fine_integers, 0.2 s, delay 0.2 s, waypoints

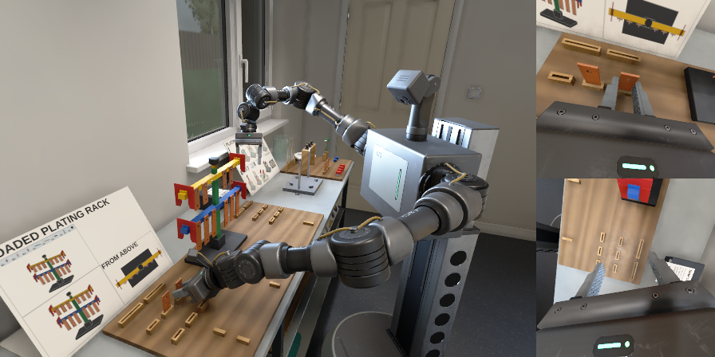R 561 -338 250, 4 38 -92, 100 -8 1, 76. L 798 183 54, 71 -41 -57, -50 -86 0, 25. Base. Camera 671 915 654, -14 -92 -36, -99 15 1
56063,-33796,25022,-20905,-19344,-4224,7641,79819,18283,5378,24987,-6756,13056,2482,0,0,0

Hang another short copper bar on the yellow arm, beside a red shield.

56099,-33812,24962,-20881,-19344,-4180,7641,79819,18283,7378,25004,-6805,12985,36,11,-1,-2
